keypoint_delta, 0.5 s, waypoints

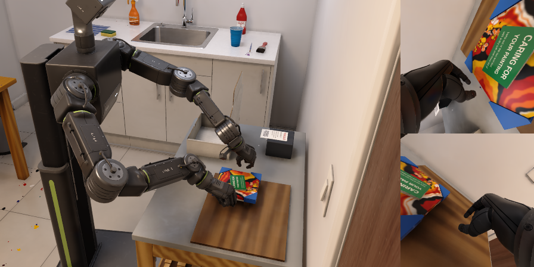R 115 876 1004, 27 96 0, 93 -26 -26, 9, tips 13 24 104, 13 54 105, 5 37 62, -8 34 55, -18 33 50. L 189 877 1231, -7 90 43, -97 -16 18, 9, tips 13 -24 105, 13 -54 106, 5 -37 62, -8 -34 56, -18 -33 50. Base. Camera 1763, 1 51 86, 100 -2 0

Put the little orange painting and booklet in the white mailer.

R500526505504499498495501500t500500501i500500500m500500500r500500500l500500500 L501520505488511473497513469t500500500i500500500m500500500r500500500l500500500 B500500500
